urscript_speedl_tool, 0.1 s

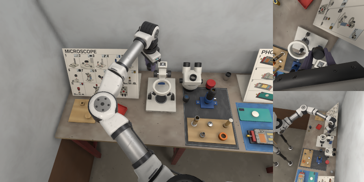R 12 700 577, 0 100 1, -54 -1 84, 37. Base. Camera 924, -7 85 52, 100 8 0

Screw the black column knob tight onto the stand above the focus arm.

speedl(in_tool([-0.214, -0.060, -0.078, 0.00, -0.01, 0.29]), a=5)
rq_move(254)
set_base([0.000, 0.000, 0.00])
